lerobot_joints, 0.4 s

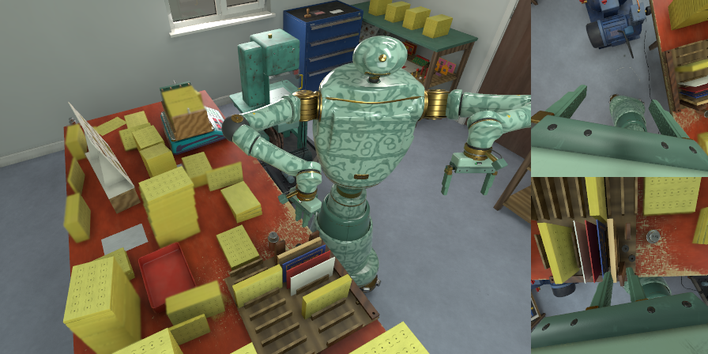R joints 108 54 -114 121 112 -92 144, 412 -254 263, 7 -7 -99, -77 -64 -1, 25. L joints 122 60 -99 126 130 -106 100, 408 246 412, 24 0 -97, 1 -100 0, 110. Torso joints 387. Base. Camera 1147 -307 1156, -73 -7 -68, -5 100 -4
{"right_j1.pos": 108.3, "right_j2.pos": 54.0, "right_j3.pos": -113.6, "right_j4.pos": 120.6, "right_j5.pos": 112.4, "right_j6.pos": -92.4, "right_j7.pos": 144.2, "right_grip.pos": 23, "left_j1.pos": 122.3, "left_j2.pos": 59.7, "left_j3.pos": -99.4, "left_j4.pos": 126.2, "left_j5.pos": 130.3, "left_j6.pos": -106.4, "left_j7.pos": 100.4, "left_grip.pos": 100, "t1.pos": 387.0, "forward.pos": 0.0, "left.pos": 0.0, "turn_left.pos": 0.0}

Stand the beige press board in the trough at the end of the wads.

{"right_j1.pos": 100.7, "right_j2.pos": 50.7, "right_j3.pos": -113.1, "right_j4.pos": 109.2, "right_j5.pos": 111.8, "right_j6.pos": -84.8, "right_j7.pos": 143.8, "right_grip.pos": 23, "left_j1.pos": 122.3, "left_j2.pos": 59.8, "left_j3.pos": -99.4, "left_j4.pos": 126.3, "left_j5.pos": 130.4, "left_j6.pos": -106.4, "left_j7.pos": 100.4, "left_grip.pos": 100, "t1.pos": 387.1, "forward.pos": 0.1, "left.pos": 0.3, "turn_left.pos": 0.0}
